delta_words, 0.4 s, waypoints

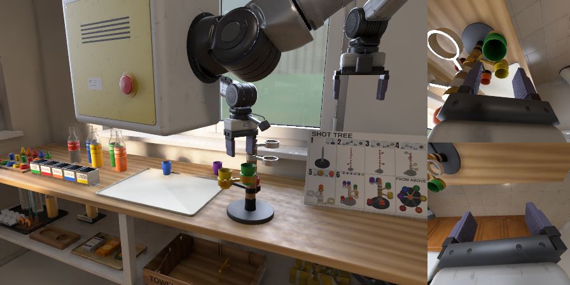R 375 56 754, 0 100 0, 96 0 -28, 94. L 84 238 876, 1 100 0, -90 0 -43, 60. Base. Camera 1294, 0 23 97, 100 0 0

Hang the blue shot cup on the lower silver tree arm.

R left 1 L left 117 down 32 away 112 ccw 3 B500500500
